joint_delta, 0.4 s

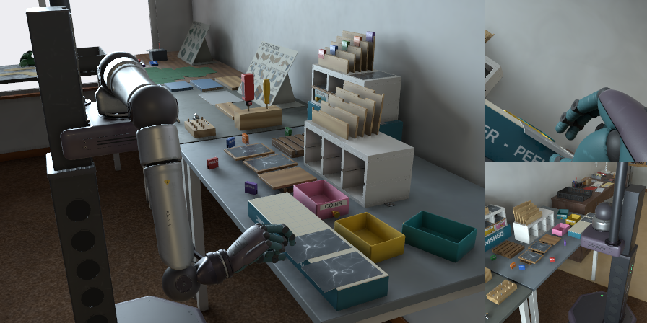R joints 88 92 -2 62 -84 -101 27, 302 -486 61, 89 3 -45, 45 1 89, 24, tips 15 27 125, 24 66 126, 6 66 125, -10 41 66, -21 39 60. Torso joints 716. Base. Camera -104 -1332 630, 33 87 -36, 93 -36 -3

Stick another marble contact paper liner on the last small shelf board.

R494517524483501507497501t500500500i500500500m500500500r500500500l501499500 T499 B500500500
